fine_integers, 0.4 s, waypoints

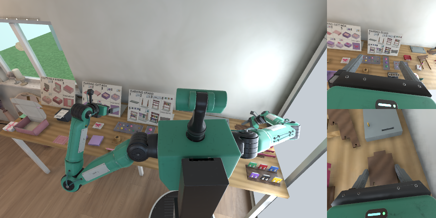R 577 -575 16, 16 60 -78, 97 -26 0, 79. L 336 453 488, 80 -29 -53, -34 -94 0, 110. Base. Camera -404 135 1096, 76 0 -65, -2 -100 -2
57724,-57479,1583,-20967,-16062,-7336,7883,33649,45267,48796,25728,-4584,14241,11000,0,0,0

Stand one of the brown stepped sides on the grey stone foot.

57772,-57454,3976,-20971,-16071,-7336,6921,33653,45251,48807,25726,-4585,14243,11000,0,0,-1
